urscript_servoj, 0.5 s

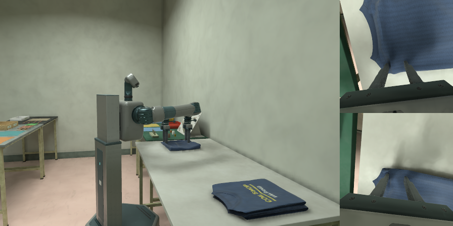R joints 96 7 -108 73 -79 75 81, 677 17 22, 0 1 -100, -30 -95 -1, 54. L joints 83 29 -90 124 83 -91 77, 467 86 22, 0 1 -100, -30 -95 -1, 54. Torso joints 611. Base. Camera -736 -1637 520, 59 80 -11, 81 -59 1
servoj([1.6745, 0.1286, -1.8810, 1.2760, -1.3828, 1.3116, 1.4158]) # right
rq_move(147) # right
servoj([1.4570, 0.5122, -1.5681, 2.1666, 1.4522, -1.5921, 1.3455]) # left
rq_move(147) # left
set_torso([0.611])
set_base([0.000, 0.000, 0.0000])

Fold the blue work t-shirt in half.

servoj([1.6675, 0.1289, -1.8865, 1.2703, -1.3852, 1.3130, 1.4096]) # right
rq_move(159) # right
servoj([1.4451, 0.5118, -1.5709, 2.1630, 1.4417, -1.5809, 1.3434]) # left
rq_move(159) # left
set_torso([0.610])
set_base([0.000, 0.000, 0.0002])
